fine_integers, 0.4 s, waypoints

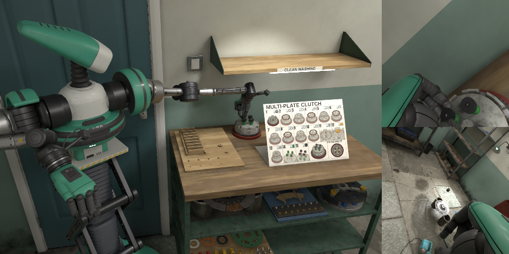R 486 -201 278, 13 2 -99, 97 21 13, 5, tips 15 32 125, 16 61 126, 7 43 74, -10 40 66, -21 39 59. L 111 871 102, -1 0 -100, 84 -55 -1, 13, tips 15 -32 124, 20 -62 126, 0 -59 124, -10 -41 61, -21 -40 55. Base. Camera 1076 -388 801, -67 59 -44, 66 75 0
48581,-20141,27781,19115,23718,1495,464,1488,3245,12458,1565,6107,12572,651,4311,7365,-1009,4007,6611,-2121,3909,5938,11098,87123,10231,-27559,-14928,144,1308,1459,-3235,12382,1958,-6225,12595,-49,-5860,12448,-965,-4074,6106,-2081,-4009,5484,0,0,0

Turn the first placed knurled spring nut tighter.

48517,-20224,27795,19116,23717,1515,507,1478,3255,12457,1627,6127,12578,649,4309,7372,-1013,4007,6589,-2102,3906,5937,11080,86988,10214,-28354,-13530,84,36,1861,-7060,10417,1982,-3694,11501,519,-4321,11652,-959,-4163,5667,-2113,-4098,5168,-22,-33,17
